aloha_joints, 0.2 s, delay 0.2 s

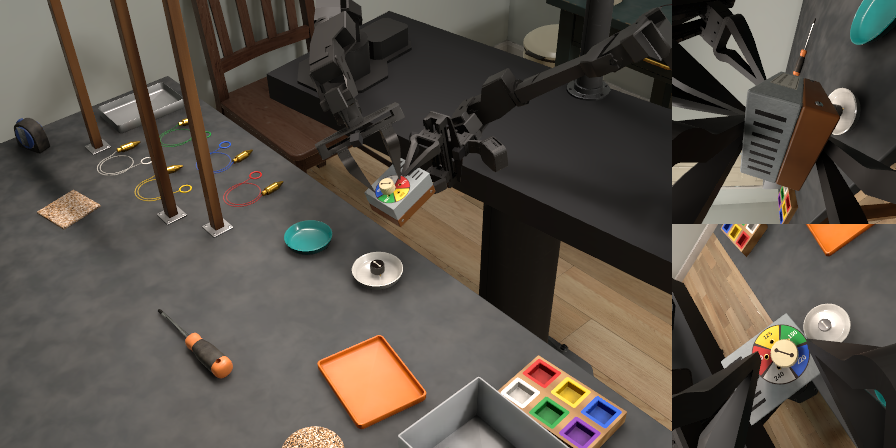R joints 44 33 69 28 58 156, 417 -4 168, -2 55 -84, 84 -44 -31, 44. L joints 77 44 83 95 -78 33, 366 10 138, 98 10 -18, -19 3 -98, 51. Camera 1207 769 970, -51 -59 -63, -71 70 -7
[1.352, 0.768, 1.443, 1.650, -1.369, 0.573, 0.78, 0.776, 0.574, 1.201, 0.497, 1.011, 2.717, 0.67]

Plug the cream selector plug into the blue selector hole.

[1.344, 0.763, 1.467, 1.634, -1.344, 0.573, 0.71, 0.743, 0.372, 1.372, 0.504, 1.011, 2.709, 0.67]
